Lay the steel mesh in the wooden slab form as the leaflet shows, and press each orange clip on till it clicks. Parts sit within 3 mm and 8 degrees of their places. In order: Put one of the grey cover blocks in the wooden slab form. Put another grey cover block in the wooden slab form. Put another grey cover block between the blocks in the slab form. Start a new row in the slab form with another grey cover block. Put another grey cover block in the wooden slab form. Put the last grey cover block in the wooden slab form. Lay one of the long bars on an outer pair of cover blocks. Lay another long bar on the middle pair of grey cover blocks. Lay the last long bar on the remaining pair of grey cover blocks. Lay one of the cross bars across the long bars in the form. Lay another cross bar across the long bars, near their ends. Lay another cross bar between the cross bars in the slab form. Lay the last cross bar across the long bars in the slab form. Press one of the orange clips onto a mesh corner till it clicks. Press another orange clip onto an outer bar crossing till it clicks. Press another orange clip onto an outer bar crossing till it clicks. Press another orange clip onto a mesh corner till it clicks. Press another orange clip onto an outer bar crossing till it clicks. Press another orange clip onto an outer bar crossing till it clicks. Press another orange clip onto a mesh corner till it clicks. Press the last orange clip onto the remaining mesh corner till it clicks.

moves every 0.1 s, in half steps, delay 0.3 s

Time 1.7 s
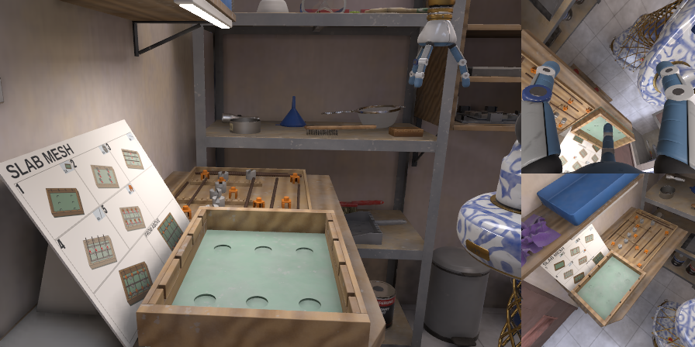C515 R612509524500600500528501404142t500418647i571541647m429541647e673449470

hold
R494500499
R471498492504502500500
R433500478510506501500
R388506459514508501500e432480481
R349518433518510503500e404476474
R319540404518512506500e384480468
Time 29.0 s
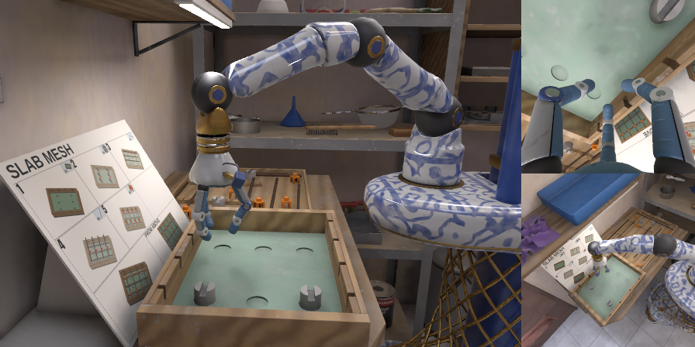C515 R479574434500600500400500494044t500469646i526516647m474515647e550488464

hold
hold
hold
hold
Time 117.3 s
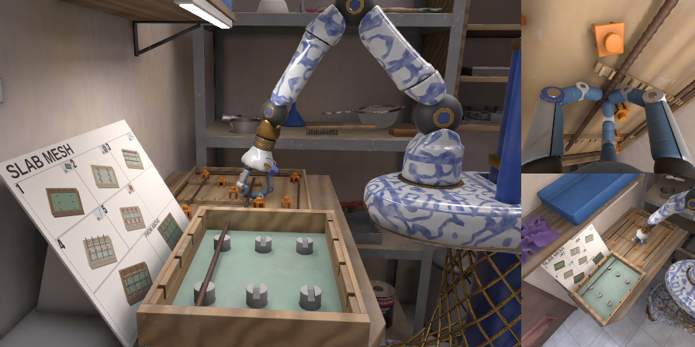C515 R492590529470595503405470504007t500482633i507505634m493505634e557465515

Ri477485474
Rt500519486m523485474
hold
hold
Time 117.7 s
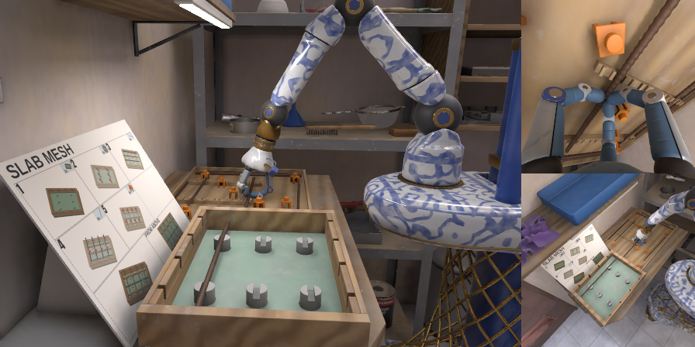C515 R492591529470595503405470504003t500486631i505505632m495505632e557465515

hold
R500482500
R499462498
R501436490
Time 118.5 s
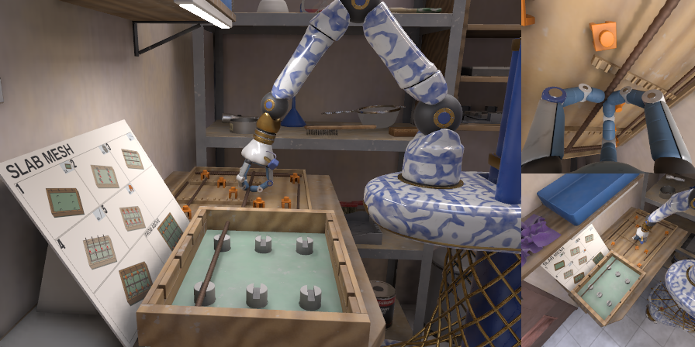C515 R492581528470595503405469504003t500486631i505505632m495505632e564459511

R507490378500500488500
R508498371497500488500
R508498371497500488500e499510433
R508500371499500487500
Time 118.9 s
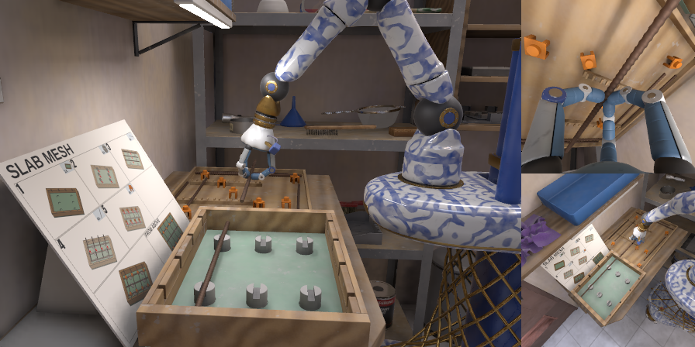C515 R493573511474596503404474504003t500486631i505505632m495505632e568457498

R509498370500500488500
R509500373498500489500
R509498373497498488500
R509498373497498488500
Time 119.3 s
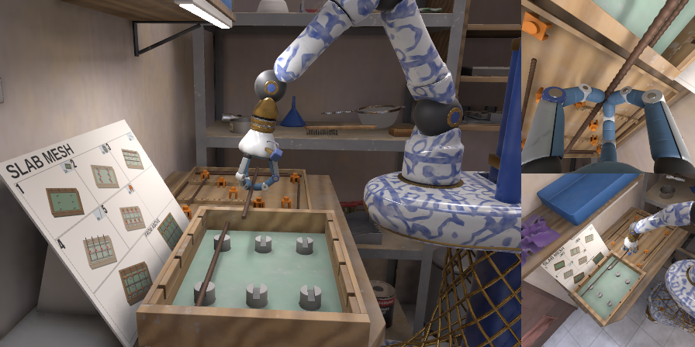C515 R495573483483598503402482505003t500486631i505505632m495505632e568460485

R508498371497500488500
R509498373498500489500
R509500373498500489500m523485473
R508504383498500492500
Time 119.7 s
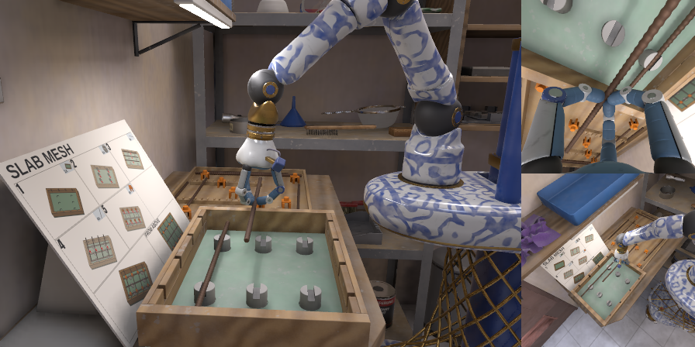C515 R497573457491600502401491505003t500486631i505505632m495505632e566465474

R507510397497500495500
R506518429
R503524456
R500516481
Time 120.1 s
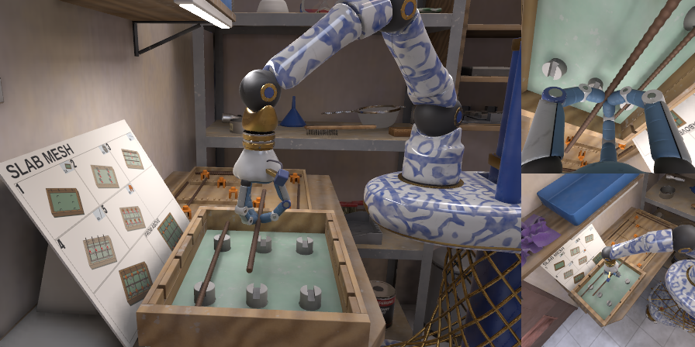C515 R498574429498600501400498505003t500486631i505505632m495505632e563474463

R500506496
hold
hold
R501512502499500498500
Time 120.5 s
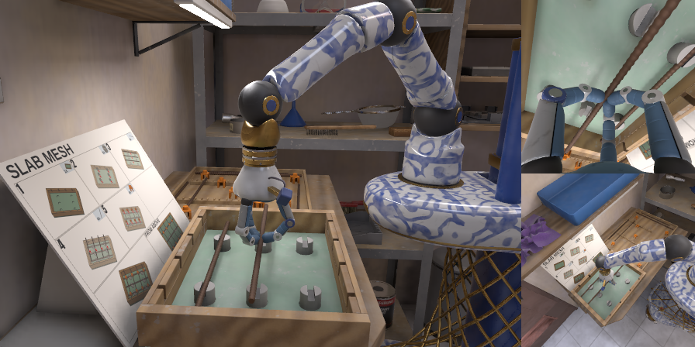C515 R499578423498600501400498505003t500486631i505505632m495505632e562478460

R502528503
R500536504
R501534502
R500528500
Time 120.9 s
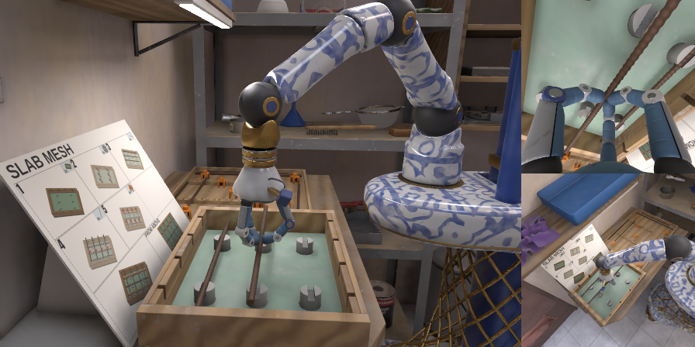C515 R499580423498600500400498505003t500486631i505505632m495505632e561479459

R500524500
R500512500
hold
hold
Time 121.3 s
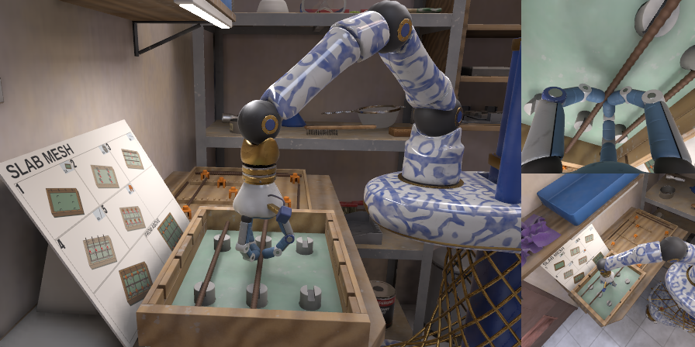C515 R499587423499600500400499505003t500486631i505505632m495505632e560482458

R500502500t500517488i480486477m521486477
Rt500509494i491493488m509493488
Rt500498500i506501498m494502498
Rt500495501i512505500m489505500
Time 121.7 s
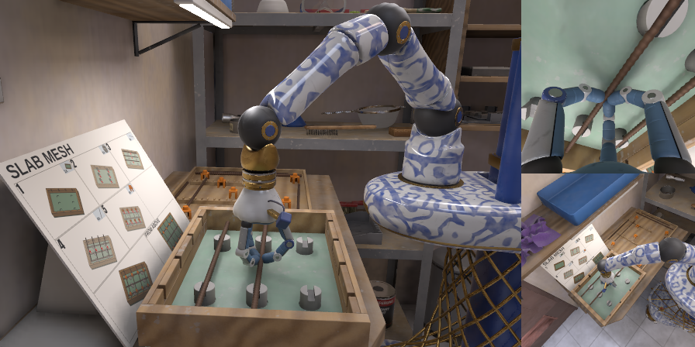C515 R499588423499600500400499505003t500486631i505505632m495505632e560482458

Rt500494502
Rt500495502i511504503m491504503
Rt500498501i504502501m496502501
R501496502
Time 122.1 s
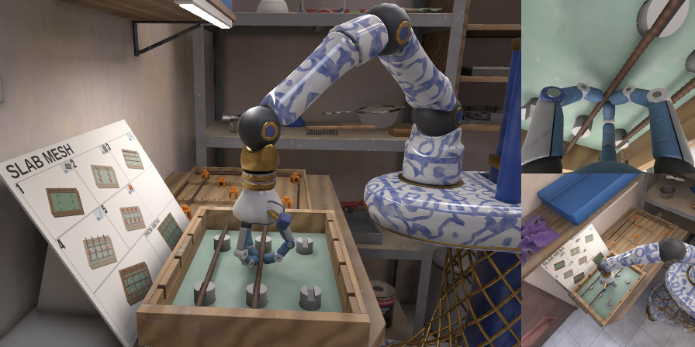C515 R499588423499600500400499505017t500482632i513508631m487508632e559482458

R500480504t500501500i499500500
R498458513
R497440542500502500500
R496436573502504499500
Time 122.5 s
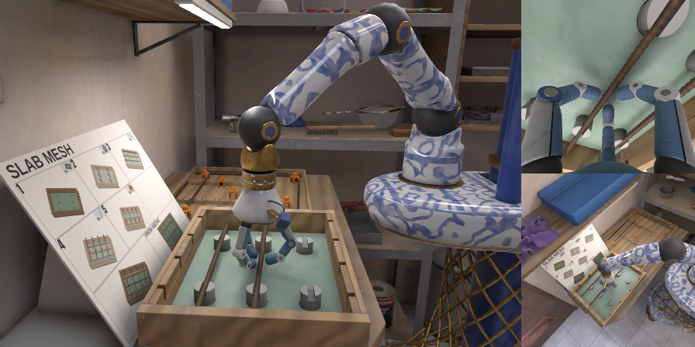C515 R499587424499600500400499505024t500480633i517510632m483510633e560481459

R495452604502512499500
R495474622502522499500e514458545
R493490631504532500500
R493496633506538499500
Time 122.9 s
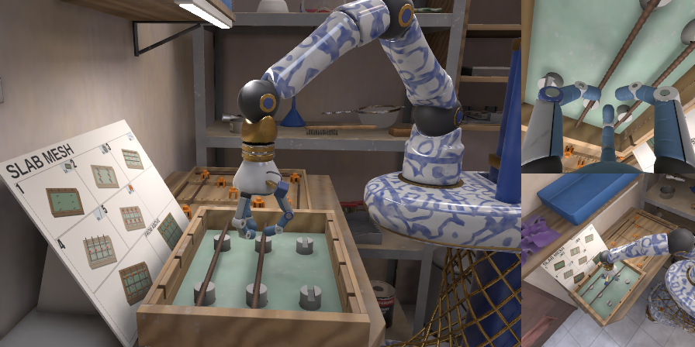C515 R498575437498600500400498509023t500480633i517510632m483510633e563472467

R494500635506542499500
R494500635504542500500
R494500632506540501500
R493500631506540501500
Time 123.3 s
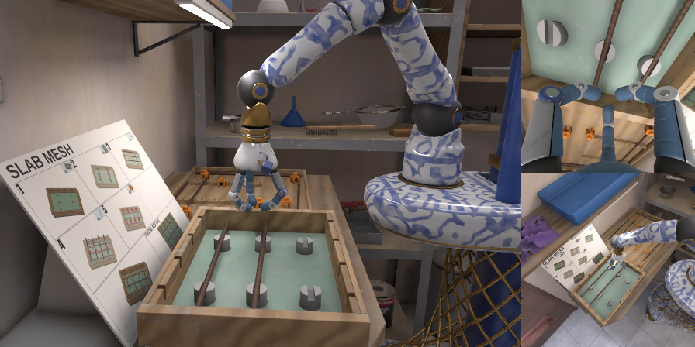C515 R497574465499600503406498534023t500480633i517510632m483510633e564466476

R493500631506542501500
R494500632506542501500
R494500635506540501500
R493500633506540501500
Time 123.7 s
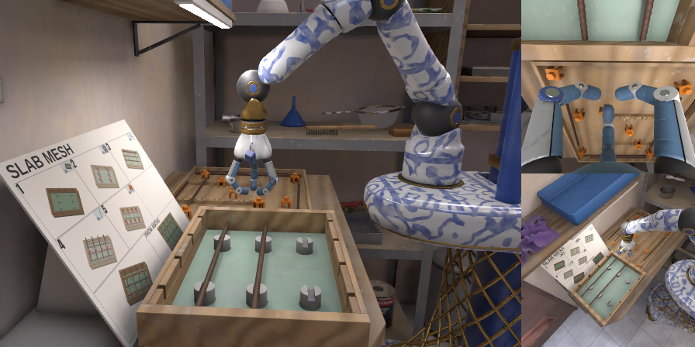C515 R496574493499600506420496560023t500480633i517510632m483510633e562464484

R493500633506540501500
R493500633507540503500
R494500635505542504500
R494500632505542504500
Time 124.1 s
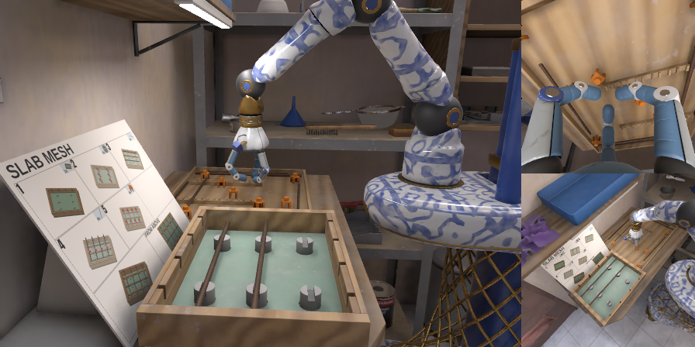C515 R495574521501600509441493580023t500480633i517510632m483510633e557465493

R494500635505540504500e466528544
R494500632506540506500
R493500633506540506500
R495502634506540506500
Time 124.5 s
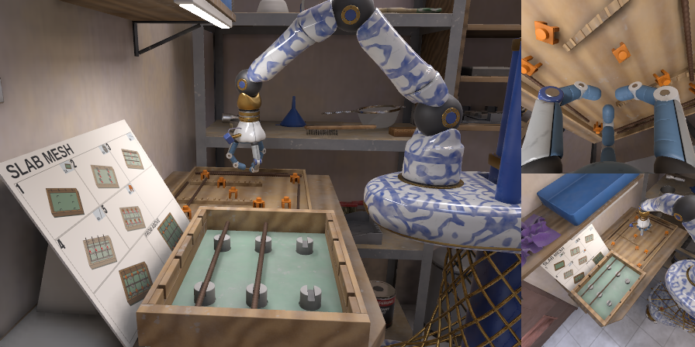C515 R494574548501599511467490594023t500480633i517510632m483510633e551470502

R494504632505534504500
R495508630505528504500
R496524620505520504500
R497540603502512503500
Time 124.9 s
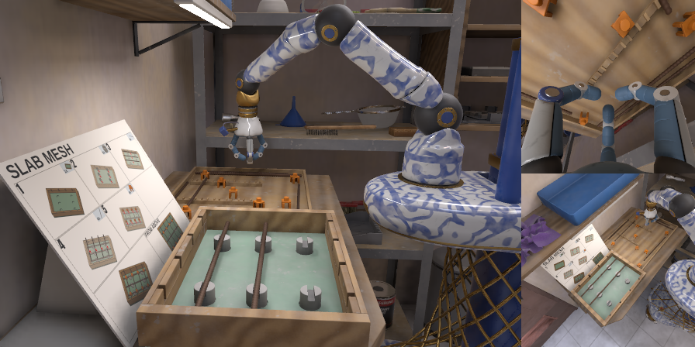C515 R492574576502599514495486599023t500480633i517510632m483510633e544479515

R496546566
R497544533
R498526508
hold
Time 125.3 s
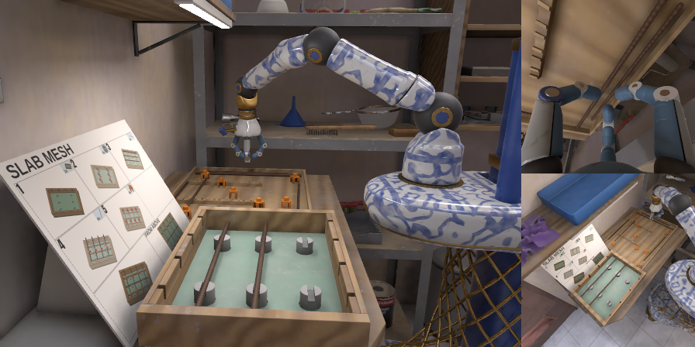C515 R492581597502599515505485599023t500480633i517510632m483510633e540490530

hold
R499500498
hold
hold
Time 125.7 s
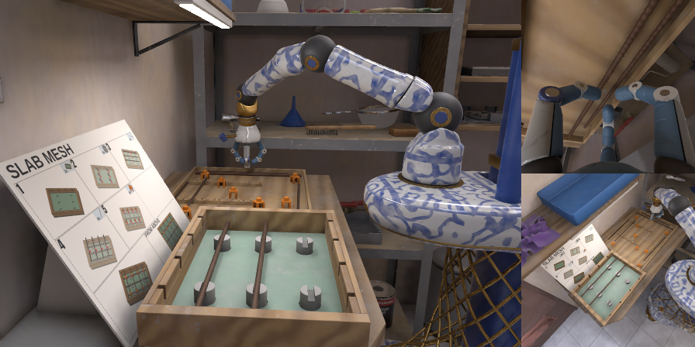C515 R491584598502599515505484599023t500480633i517510632m483510633e539492531

R502512499
R502522499
R502530499
R502530499501500502500
R502528499
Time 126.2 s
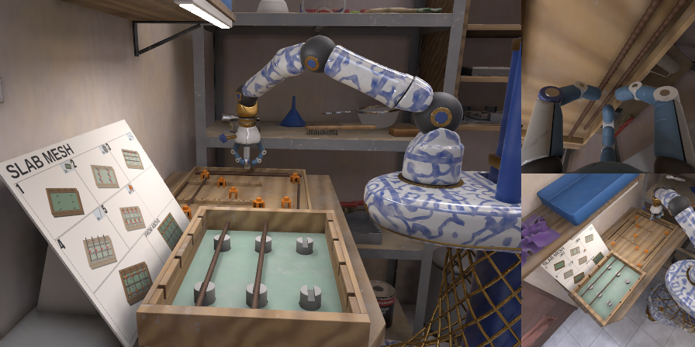C515 R491587598502599515505484599023t500480633i517510632m483510633e539493531

R500524500
R500516500
hold
hold
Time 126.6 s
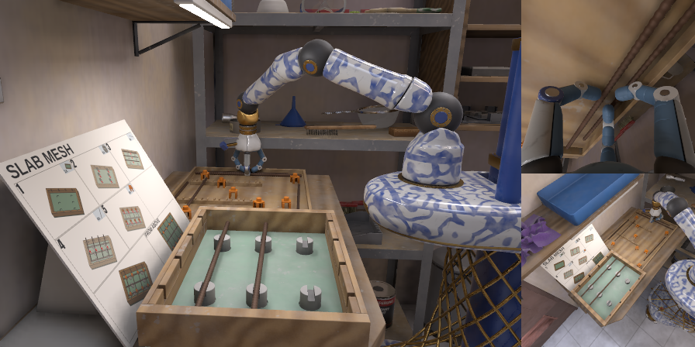C515 R492593598501599516505484599023t500480633i517510632m483510633e538496532

R499502503493500500500t500504500i496497500m504497500
R499504503486500499500
R499504503481500500500t500504500m504497500
R501502502482500502500t500498501i496498500m504498500
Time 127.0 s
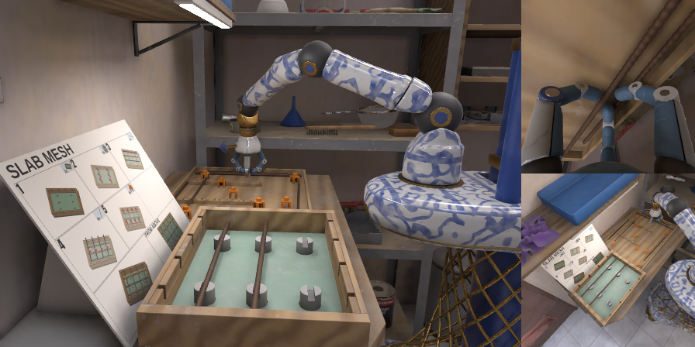C515 R492593598501599514505486599021t500482632i516510632m483510633e538496533

R501502502487500501500i496498500m504498500
R501504502494500501500i496498500m505498500
R500504500i496498500m505498500
Ri496498500m505498500
